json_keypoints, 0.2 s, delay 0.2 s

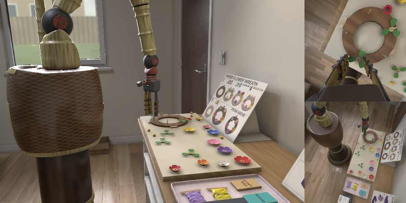R 488 56 78, 0 0 -100, 32 -95 0, 48. Base. Camera -34 -1180 445, 38 90 -22, 92 -39 -2
{"arm": {"points": [487.5, 56.4, 198.1, 477.1, 88.4, 78.0, 498.8, 23.9, 78.2]}, "base": [0.0, 0.0, 0.000]}

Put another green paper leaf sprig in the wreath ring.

{"arm": {"points": [486.9, 56.6, 183.2, 476.7, 88.0, 63.1, 498.0, 24.7, 63.3]}, "base": [-0.1, -0.2, 0.000]}
